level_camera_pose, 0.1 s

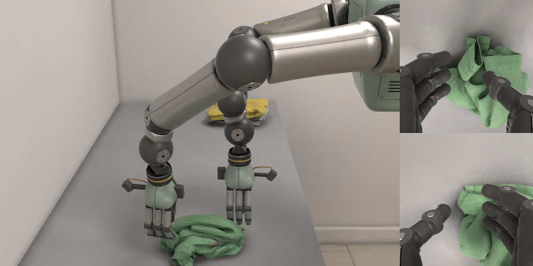R 87 706 1338, 0 100 -3, -13 -3 -99, 38, tips 0 -29 145, 23 27 147, 0 27 147, -23 27 147. L -101 670 1224, 4 96 26, 30 -26 92, 38, tips 0 28 145, 23 -27 147, 0 -27 147, -23 -27 147. Base. Camera 763, -1 33 94, 100 3 0
R522676584500600497487497401038t500500500i500500500m500500500r500500500 L475668556504596526530474592038t500500500i500500500m500500500r500500500 B500500500

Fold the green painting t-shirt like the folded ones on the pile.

R522679584500600497487497401037 L475671556504596526530474592038m500501500r500501500
